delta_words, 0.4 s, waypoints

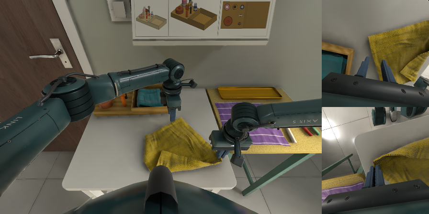R 215 497 245, 0 100 0, -100 0 0, 4. L 45 465 406, 3 100 -7, 11 -7 -99, 33. Base. Head 0 46. Camera 538, 0 72 70, 100 0 0

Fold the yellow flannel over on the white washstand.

R right 0 tipaway 0 close 4 L down 7 away 1 ccw 1 tipleft 1 E500500
